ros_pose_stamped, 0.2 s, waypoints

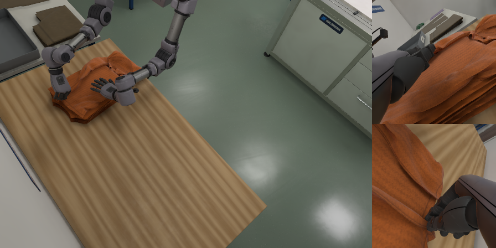R 637 -25 92, 25 -17 -95, 13 98 -14, 0, tips 13 46 125, 21 55 127, 5 50 126, -11 47 122, -28 49 110. L 467 144 101, -4 -26 -97, 3 97 -26, 30, tips 56 -104 74, 30 -143 97, 5 -153 102, -20 -145 98, -44 -122 85. Base. Camera 1062 896 1362, -50 -24 -84, -63 76 16
right_pose: {position: {x: 0.6365, y: -0.0247, z: 0.0923}, orientation: {x: 0.055, y: 0.987, z: -0.079, w: 0.129}}
right_gripper: {position: 0.0000}
right_thumb: {thumb_x: 0.0133, thumb_y: 0.0456, thumb_z: 0.1248}
right_index: {index_x: 0.0211, index_y: 0.0555, index_z: 0.1271}
right_middle: {middle_x: 0.0050, middle_y: 0.0497, middle_z: 0.1257}
right_ring: {ring_x: -0.0107, ring_y: 0.0466, ring_z: 0.1215}
right_little: {little_x: -0.0284, little_y: 0.0486, little_z: 0.1097}
left_pose: {position: {x: 0.4669, y: 0.1439, z: 0.1008}, orientation: {x: -0.018, y: -0.991, z: 0.129, w: 0.018}}
left_gripper: {position: 0.0296}
left_thumb: {thumb_x: 0.0559, thumb_y: -0.1036, thumb_z: 0.0743}
left_index: {index_x: 0.0303, index_y: -0.1433, index_z: 0.0967}
left_middle: {middle_x: 0.0050, middle_y: -0.1531, middle_z: 0.1023}
left_ring: {ring_x: -0.0201, ring_y: -0.1447, ring_z: 0.0976}
left_little: {little_x: -0.0443, little_y: -0.1223, little_z: 0.0852}
base: {forward: 0.0000, left: 0.0000, turn_left: 0.000}

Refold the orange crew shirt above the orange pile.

right_pose: {position: {x: 0.6317, y: -0.0256, z: 0.0892}, orientation: {x: 0.054, y: 0.989, z: -0.081, w: 0.114}}
right_thumb: {thumb_x: 0.0193, thumb_y: 0.0765, thumb_z: 0.1101}
right_index: {index_x: 0.0190, index_y: 0.0335, index_z: 0.1178}
right_middle: {middle_x: 0.0050, middle_y: 0.0406, middle_z: 0.1215}
right_ring: {ring_x: -0.0103, ring_y: 0.0466, ring_z: 0.1215}
right_little: {little_x: -0.0286, little_y: 0.0485, little_z: 0.1097}
left_pose: {position: {x: 0.4670, y: 0.1438, z: 0.1008}, orientation: {x: -0.018, y: -0.991, z: 0.129, w: 0.018}}
left_index: {index_x: 0.0303, index_y: -0.1426, index_z: 0.0968}
left_middle: {middle_x: 0.0050, middle_y: -0.1535, middle_z: 0.1028}
left_ring: {ring_x: -0.0201, ring_y: -0.1438, ring_z: 0.0974}
left_little: {little_x: -0.0440, little_y: -0.1215, little_z: 0.0855}
base: {forward: -0.0001, left: 0.0000, turn_left: 0.000}
